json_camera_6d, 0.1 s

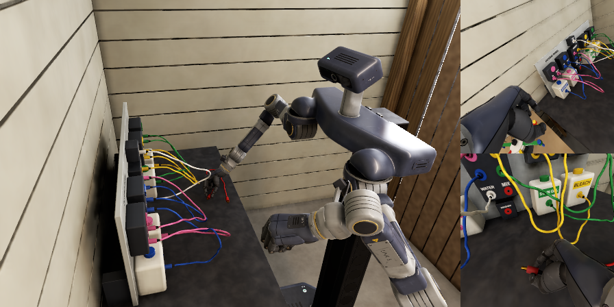R -99 200 1565, -11 98 -17, -93 -4 37, 4, tips 16 34 124, 16 60 126, 7 45 63, -10 42 56, -22 42 51. L 107 216 768, -20 72 67, 95 31 -5, 12, tips 15 -28 124, 16 -66 125, 6 -44 75, -10 -40 66, -21 -39 59. Base. Camera 1014, 2 -86 -51
{"right": {"position": [-0.099, 0.200, 1.565], "rotation": [-0.356, -0.195, -0.914, -0.928, -0.040, 0.370], "gripper": 0.004, "thumb": [0.016, 0.034, 0.124], "index": [0.016, 0.060, 0.126], "middle": [0.007, 0.045, 0.063], "ring": [-0.010, 0.042, 0.056], "little": [-0.022, 0.042, 0.051]}, "left": {"position": [0.107, 0.216, 0.768], "rotation": [0.242, -0.626, 0.741, 0.950, 0.307, -0.051], "gripper": 0.012, "thumb": [0.015, -0.028, 0.124], "index": [0.016, -0.066, 0.125], "middle": [0.006, -0.044, 0.075], "ring": [-0.010, -0.040, 0.066], "little": [-0.021, -0.039, 0.059]}, "base": [0.000, 0.000, 0.000]}

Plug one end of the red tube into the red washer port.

{"right": {"position": [-0.103, 0.206, 1.553], "rotation": [-0.437, -0.216, -0.873, -0.887, -0.058, 0.458], "gripper": 0.000, "thumb": [0.016, 0.042, 0.122], "index": [0.017, 0.051, 0.122], "middle": [0.007, 0.045, 0.063], "ring": [-0.010, 0.043, 0.056], "little": [-0.021, 0.041, 0.051]}, "left": {"position": [0.107, 0.216, 0.768], "rotation": [0.242, -0.626, 0.741, 0.950, 0.307, -0.051], "gripper": 0.012, "thumb": [0.015, -0.028, 0.124], "index": [0.015, -0.066, 0.125], "middle": [0.006, -0.044, 0.075], "ring": [-0.010, -0.040, 0.066], "little": [-0.021, -0.039, 0.059]}, "base": [0.000, 0.000, 0.000]}
